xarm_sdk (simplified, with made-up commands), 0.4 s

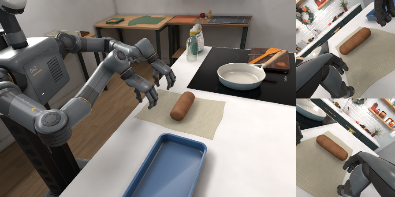R 562 15 85, 2 1 -100, 96 -29 2, 47, tips 17 15 124, 26 78 125, 6 79 124, -15 78 121. L 603 216 45, 0 -1 -100, -96 29 0, 46, tips 17 -15 124, 26 -78 124, 6 -78 124, -15 -78 121. Base. Camera 772 -669 592, -23 79 -57, 97 21 -10
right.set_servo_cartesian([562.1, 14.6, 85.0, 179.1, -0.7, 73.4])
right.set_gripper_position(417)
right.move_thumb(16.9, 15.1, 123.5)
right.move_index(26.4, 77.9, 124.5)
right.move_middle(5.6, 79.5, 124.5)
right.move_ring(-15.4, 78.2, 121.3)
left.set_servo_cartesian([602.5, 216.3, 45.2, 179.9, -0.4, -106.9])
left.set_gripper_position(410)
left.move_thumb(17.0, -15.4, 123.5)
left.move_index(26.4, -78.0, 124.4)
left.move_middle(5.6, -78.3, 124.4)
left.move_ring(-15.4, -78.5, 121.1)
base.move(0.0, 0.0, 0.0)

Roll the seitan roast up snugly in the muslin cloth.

right.set_servo_cartesian([546.2, 9.0, 28.9, 180.5, -0.3, 73.4])
right.set_gripper_position(402)
right.move_thumb(17.2, 15.6, 123.3)
right.move_index(26.2, 77.6, 124.3)
right.move_middle(5.6, 77.7, 124.2)
right.move_ring(-15.6, 77.9, 121.2)
left.set_servo_cartesian([601.2, 212.0, 23.2, 180.0, -0.4, -106.9])
left.set_gripper_position(412)
left.move_thumb(17.1, -15.2, 123.5)
left.move_index(26.2, -78.0, 124.4)
left.move_middle(5.6, -78.1, 124.4)
left.move_ring(-15.5, -78.2, 121.1)
